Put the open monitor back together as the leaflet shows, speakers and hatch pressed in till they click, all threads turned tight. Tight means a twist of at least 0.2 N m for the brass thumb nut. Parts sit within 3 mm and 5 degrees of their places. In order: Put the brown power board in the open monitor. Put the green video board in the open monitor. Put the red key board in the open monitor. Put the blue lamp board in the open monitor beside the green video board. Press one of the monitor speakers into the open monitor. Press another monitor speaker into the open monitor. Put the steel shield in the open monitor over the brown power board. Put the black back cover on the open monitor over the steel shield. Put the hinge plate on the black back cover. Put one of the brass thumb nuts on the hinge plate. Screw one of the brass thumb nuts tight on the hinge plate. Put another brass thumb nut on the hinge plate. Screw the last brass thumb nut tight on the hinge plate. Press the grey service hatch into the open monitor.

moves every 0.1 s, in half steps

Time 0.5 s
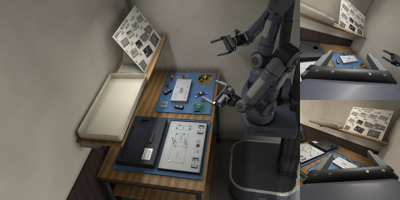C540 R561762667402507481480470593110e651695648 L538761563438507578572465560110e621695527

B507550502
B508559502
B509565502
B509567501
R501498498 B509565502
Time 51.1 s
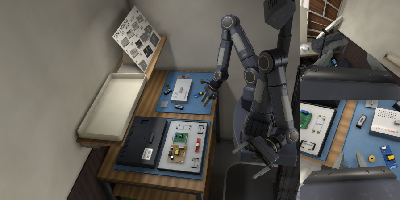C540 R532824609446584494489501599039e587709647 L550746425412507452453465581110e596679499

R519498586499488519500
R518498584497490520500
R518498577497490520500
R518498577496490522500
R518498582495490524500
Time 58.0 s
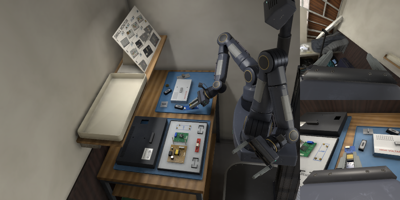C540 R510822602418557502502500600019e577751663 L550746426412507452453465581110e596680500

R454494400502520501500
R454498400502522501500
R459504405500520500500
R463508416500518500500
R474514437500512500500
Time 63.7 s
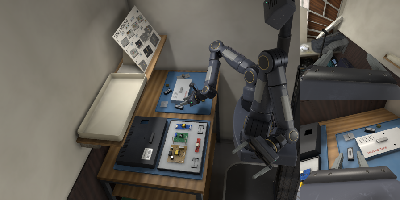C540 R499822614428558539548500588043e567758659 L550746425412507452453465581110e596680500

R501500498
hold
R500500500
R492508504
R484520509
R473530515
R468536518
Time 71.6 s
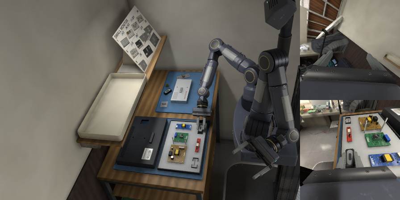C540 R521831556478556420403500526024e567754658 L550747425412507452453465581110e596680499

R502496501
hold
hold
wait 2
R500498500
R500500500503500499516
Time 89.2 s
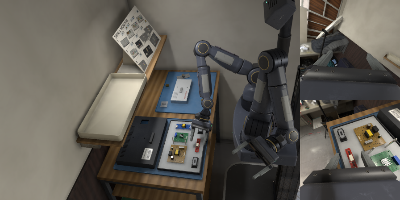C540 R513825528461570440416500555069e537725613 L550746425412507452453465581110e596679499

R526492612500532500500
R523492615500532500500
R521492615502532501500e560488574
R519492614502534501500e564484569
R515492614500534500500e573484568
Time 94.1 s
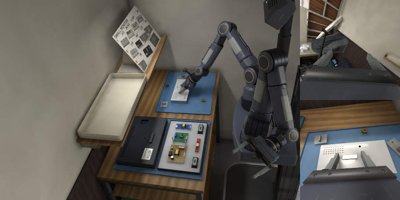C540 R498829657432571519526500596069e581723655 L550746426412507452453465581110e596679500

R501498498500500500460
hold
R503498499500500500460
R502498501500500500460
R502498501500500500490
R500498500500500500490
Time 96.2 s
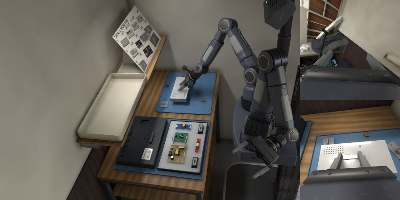C540 R497820650432571519526500596049e581715650 L550746426412507452453465581110e596679500

R489482410e461476462
R489478400e455474455
R489478393e454476453
R489478391e452480450
R488480389e451484448
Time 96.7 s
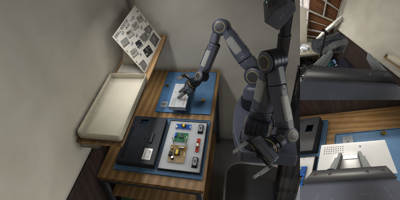C540 R494815624432571519527500596049e570709639 L550746426413507452453465581110e596679499

R488480391e453488448
R488480389e454490446
R488480389e453492442
R488480391e456494441
R486480388e455498438
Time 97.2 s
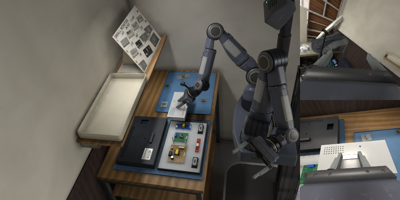C540 R491811598432571519527499596049e558706624 L550746425413507452453465581110e596679499

R486480388e458500435
R488482391e461502434
R489484391e461504432
R488484389499498502500e463506428
R488484391e467510430
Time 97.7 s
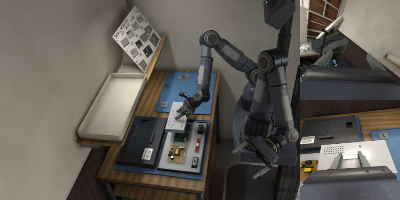C540 R487807567432571519526500597049e548707606 L550746425413507452453465581110e596679499

R489486393
R489486391
R488490391
R488494391
R489500391
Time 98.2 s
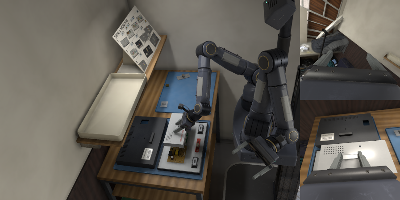C540 R484805539432571519526500597049e540712587 L550747425413507452453465581110e596679499

R493510410
R494526436
R496536464
R499540487
R503532499
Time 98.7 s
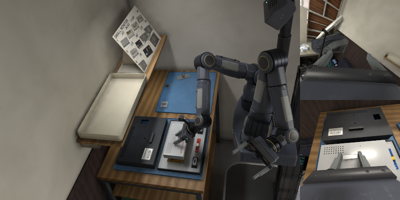C540 R482814526432571518526500597049e536720574 L550747425412507452453465581110e596679499

R504522501
R503510503
hold
hold
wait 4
R503496503
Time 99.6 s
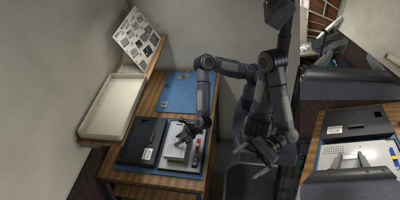C540 R482816527432571518526500597049e535722573 L550747425412507452453465581110e596679499

hold
hold
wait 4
R504502501
R504506501
R502510501
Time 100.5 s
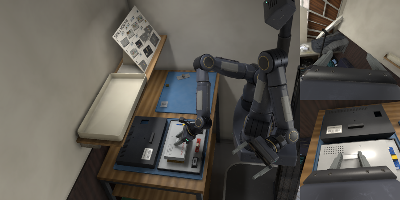C540 R483817527432571518526500597049e535722573 L550747425412507452453465581110e596679499

R502508501
R502508501
R504508501
R502512501
R502518501
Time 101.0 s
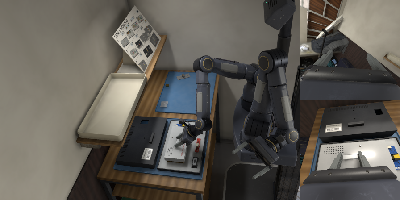C540 R482820527432571518526500597049e534724572 L550747425412507452453465581110e596679499

R501522503
R503524503
R504520501
R502514501
R502506501
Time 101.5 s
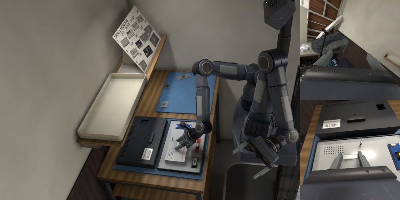C540 R482826527432571518526500597049e532728570 L550747425412507452453465581110e596679499

hold
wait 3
R504502501501500498515
hold
hold
R502500501500500500500
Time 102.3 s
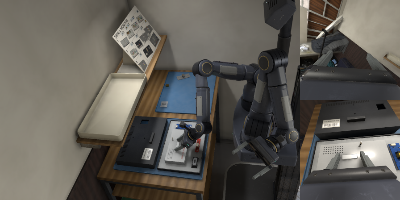C540 R482826527432571519526500597064e532728570 L550747425412507452453465581110e596679499

R502500501
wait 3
R501482503500500500470
R499464504500496500500
R485448511499484502500
R473448520500468504500
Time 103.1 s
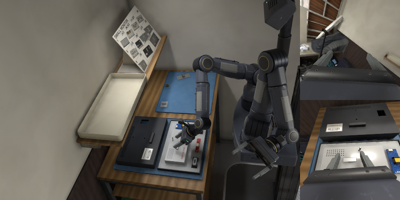C540 R480819528430570513519500598056e534724574 L550747425412507452453465581110e596679499

R460458528500454506500
R453468534500446506500
R454482536500444506500
R455486534500442506500
R456492533498442506500
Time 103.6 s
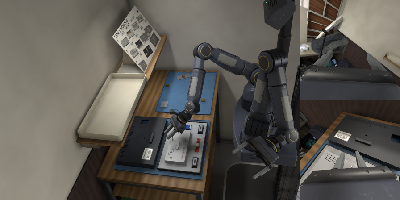C540 R468813536429567478470499596034e537718596 L550746425412507452453465581110e596679499

R456494533495442507500
R458498533495440507500
R460500532496442505500
R462502533496444505500
R465502532494446504500
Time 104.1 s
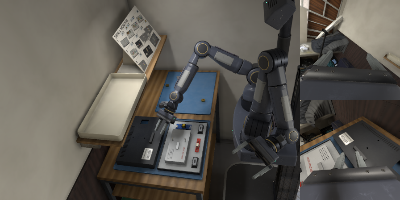C540 R457813545446562443427499569034e538727616 L550746425412507452453465581110e596679499

R467504532494448504500
R470504529494450504500
R476506525495456502500
R478506524496460500500
R485502518496470500500
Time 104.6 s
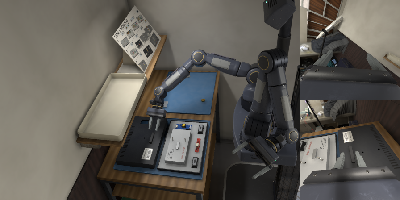C540 R449815552472559424406500535034e533743618 L550746425412507452453465581110e596679499

R491500514497478501500
R495498507497486501500
R496498505
R499498502500496500500
R502496501500498500500
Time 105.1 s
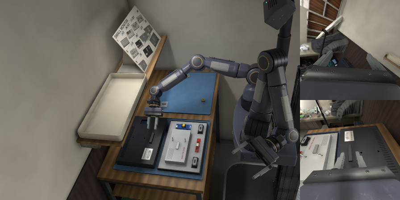C540 R448815554479558421403500526034e531749616 L550746425412507452453465581110e596679499

hold
hold
R497506490
R495516479
R494524466
R493526463
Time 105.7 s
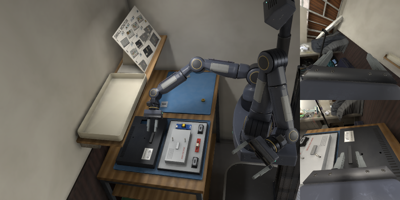C540 R447817551479557421403500526034e529752613 L550746425412507452453465581110e596679499

R494528466
R494528476
R497524486
R501518492
R501510496
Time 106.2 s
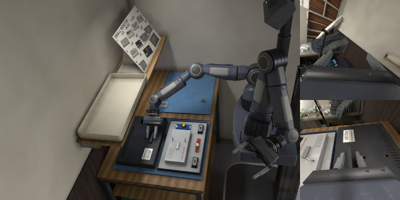C540 R445825544479557421403500526034e527758608 L550746425412507452453465581110e596679499

hold
hold
hold
R504498501500500500466
hold
R502498501
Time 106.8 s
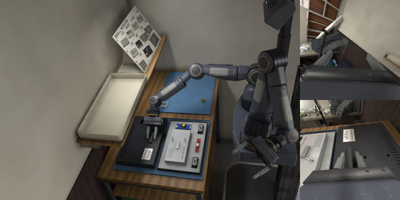C540 R445825544479557421403500526026e527758608 L550746425412507452453465581110e596679499

hold
hold
hold
R500494500
R500488500
R500476500
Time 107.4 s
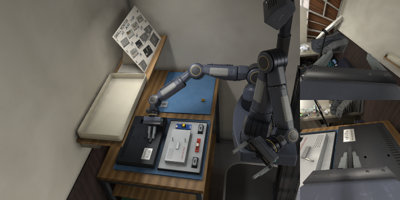C540 R445824544479558421403501526015e527758607 L550747425412507452453465581110e596679499

R502466501
R502464501
R502468501
R502478501
hold
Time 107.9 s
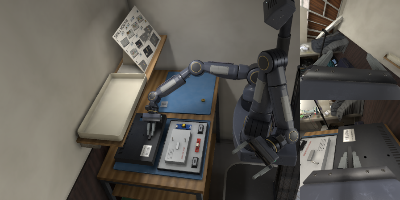C540 R445818544479558421403501526015e527753608 L550746425412507452453465581110e596679499

hold
hold
hold
R514488497500500504500
R528478493
R542466490499500502500
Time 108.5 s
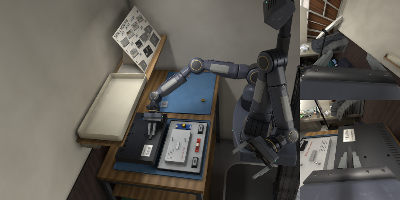C540 R448816544478558421403500526015e529749610 L550746425412507452453465581110e596679499

R554458488
R571450482
R582444480
R592440477e544428538
R597440474e548430533
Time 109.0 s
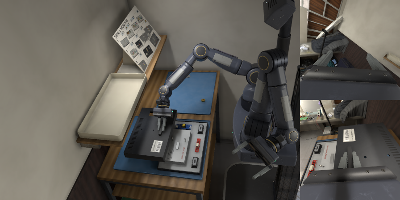C540 R465804539478557421404500527015e537731620 L550746425412507452453465581110e596679499

R600444473e548436526
R600450473e547440522
R604458473e546448519
R607468472e544458519
R607492472e533478521
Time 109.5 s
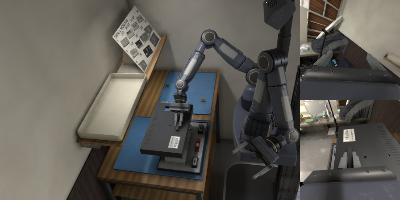C540 R491793532478557421404500527015e550716626 L550747425412507452453465581110e596679499

R599516475e515502523
R573546482e492534522
R540562489500498500500e474558518
R519566494
R506560500
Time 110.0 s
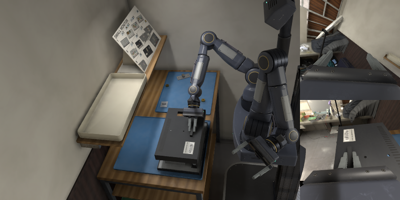C540 R507804528479557421403500526015e548724631 L550746425412507452453465581110e596680500

R502552501
R501542503
R502526501
R502516501
R503506499
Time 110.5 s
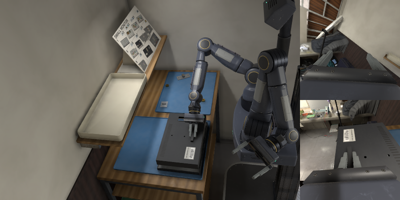C540 R507814528479557421403500526015e544734632 L550746425412507452453465581110e596680500

hold
hold
hold
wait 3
R502502501
R502506501
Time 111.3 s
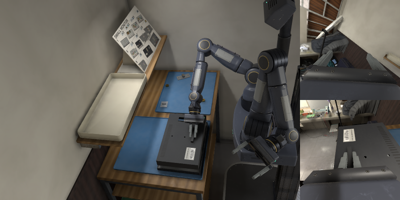C540 R507815528479557421403500526015e544735632 L550746425412507452453465581110e596680500

R502508501
R503508499
R503508499
R502510501
R502514501
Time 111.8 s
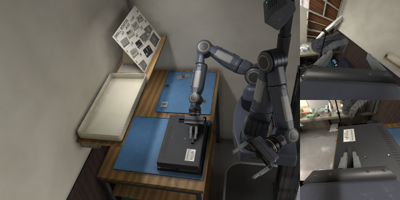C540 R507818528479557421403500526015e543738633 L550746425412507452453465581110e596680500

R502516501
R502516501
R502512501
R502506501
hold
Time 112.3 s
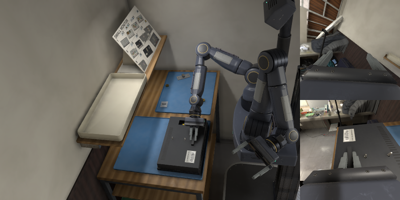C540 R507822528479557421403500526016e542742634 L550746425412507452453465581110e596679500

hold
hold
hold
R502502501500500500515
hold
hold
hold
R503500499
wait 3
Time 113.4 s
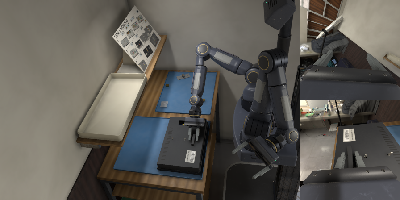C540 R507822528479557421403500526031e542742634 L550746425412507452453465581110e596680500

hold
R502480501500500500505
R500464506500504500500
R498464533500516500500
R496476567500532500500
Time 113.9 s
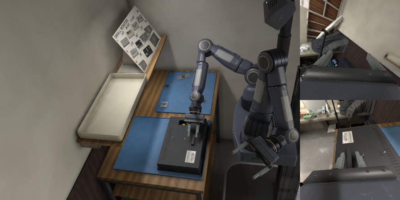C540 R507816533473557423406500533036e545737635 L550747425412507452453465581110e596680500

R495486599500546500500
R495492611500552500500
R493496621500556500500
R492498623500558500500e589526570
R494500624500558500500
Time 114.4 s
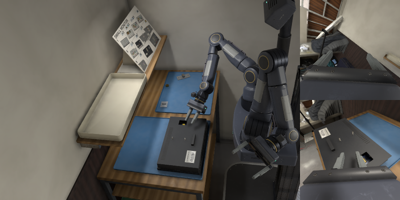C540 R505815562441557444431500573036e566742655 L550746426412507452453465581110e596680499

R495502622500556500500
R495504626500558500500
R496504625502556501500
R498504625502558501500
R499504621500556500500
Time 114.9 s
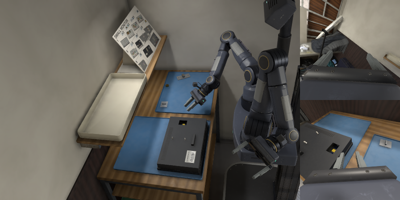C540 R503816595421558480476500597036e586748665 L550746426412507452453465581110e596679499

R499504623499556502500
R500504626502556501500
R502506625502556501500
R504506625500558500500
R505506624500556500500
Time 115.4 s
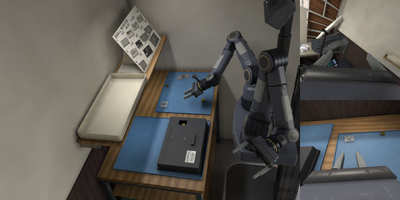C540 R504818627421557520525501597036e597752668 L550746426412507452453465581110e596679499

R505504624500556500500
R506504626502558501500
R507506622502558501500
R508506621501556498500
R510506621500556500500
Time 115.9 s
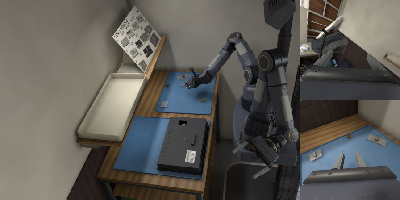C540 R505819660441558556569500572036e598754669 L550746426412507452453465581110e596679499

R511506619500556500500
R513506620500558500500
R512504611500554500500e475520497
R513504603502550501500e475526497
R511504583503540499500
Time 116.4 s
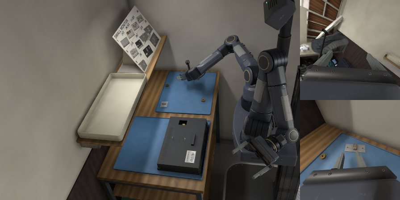C540 R508821689473557577595500533036e593758668 L550746426412507452453465581110e596680500

R507502562501532498500
R505500538500520500500
R502498522500512500500
R503498510502506501500
hold
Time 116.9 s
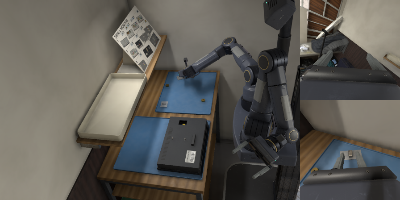C540 R509822697484557580598500519036e589760667 L550746426412507452453465581110e596680500

hold
hold
hold
hold
R501498496
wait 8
R499508508
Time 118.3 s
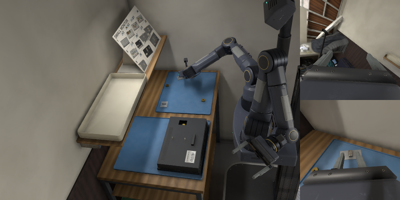C540 R509822697484557580598500519036e589761667 L550746426412507452453465581110e596680500

R497518520
R494530532
R494534538
R494536532
R496532522
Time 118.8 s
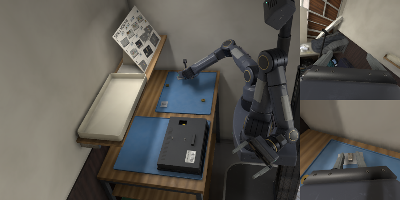C540 R507830705484557580598500519036e587765667 L550746426412507452453465581110e596680500

R500526513
R500520506
R501510503
hold
hold
